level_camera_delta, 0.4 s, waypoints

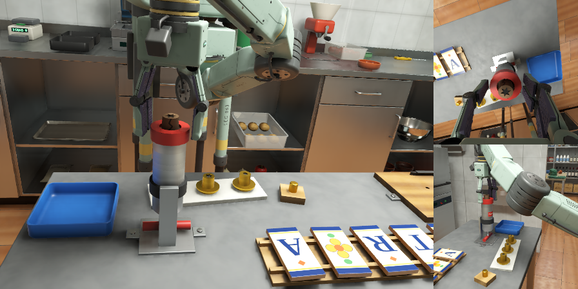R -52 184 469, 0 100 0, -99 0 13, 67. Camera 386, 4 41 91, 100 -9 0

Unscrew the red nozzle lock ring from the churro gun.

R500501500500599500500
